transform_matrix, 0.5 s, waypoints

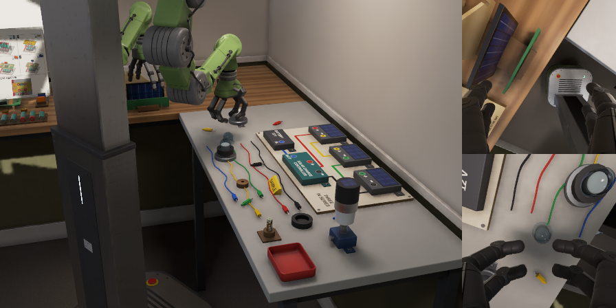R 368 -75 81, 1 0 -100, -99 13 -1, 34, tips 18 -25 131, 18 25 131, -18 25 131, -18 -24 131. L 325 324 137, 0 0 -100, 0 -100 0, 126, tips 18 74 147, 18 -74 147, -18 -74 147, -18 74 147. Base. Camera -891 -1333 807, 64 63 -43, 70 -71 0
right matrix: -0.126 -0.992 0.010 0.368 -0.992 0.126 0.001 -0.075 -0.002 -0.010 -1.000 0.081; gripper: 0.034; thumb: 0.018 -0.025 0.131; index: 0.018 0.025 0.131; middle: -0.018 0.025 0.131; ring: -0.018 -0.024 0.131
left matrix: 1.000 0.000 -0.001 0.325 0.000 -1.000 0.000 0.324 -0.001 0.000 -1.000 0.137; gripper: 0.126; thumb: 0.018 0.074 0.147; index: 0.018 -0.074 0.147; middle: -0.018 -0.074 0.147; ring: -0.018 0.074 0.147
base: 0.000 0.000 0.000

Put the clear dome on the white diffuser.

right matrix: -0.125 -0.992 0.003 0.360 -0.992 0.125 0.000 -0.081 0.000 -0.003 -1.000 0.028; thumb: 0.018 -0.026 0.131; ring: -0.018 -0.025 0.131
left matrix: 1.000 0.000 -0.002 0.325 0.000 -1.000 0.001 0.324 -0.002 -0.001 -1.000 0.137
